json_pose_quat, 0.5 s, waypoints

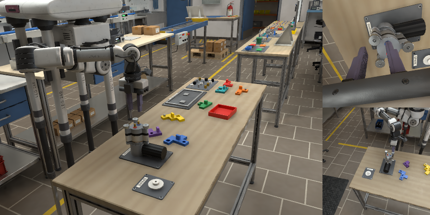R 547 -65 194, 0 -1 -100, 97 23 0, 33. Base. Camera 1315 -788 628, -60 70 -39, 76 64 -4
{"arm": {"position": [0.547, -0.065, 0.194], "rotation": [0.003, 0.622, 0.783, -0.001], "gripper": 0.033}, "base": [0.000, 0.000, 0.000]}

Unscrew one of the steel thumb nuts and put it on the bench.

{"arm": {"position": [0.544, -0.066, 0.144], "rotation": [0.002, 0.611, 0.792, -0.005]}}
